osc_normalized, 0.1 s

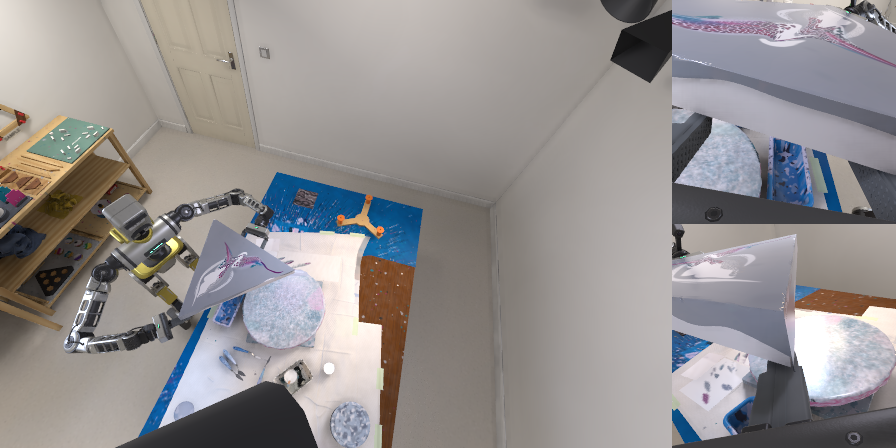R 503 -133 1119, 38 91 -15, 92 -37 8, 0. L 469 280 1118, 27 -93 -23, -96 -26 -7, 110. Base. Camera 1178 -125 2489, -27 48 -83, 81 58 7

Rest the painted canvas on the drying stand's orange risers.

[0.000, 0.000, 0.000, 0.000, 0.000, 0.000, 0.99, 0.000, 0.000, 0.000, 0.000, 0.000, 0.000, -1.00, -0.008, 0.000, -0.019]
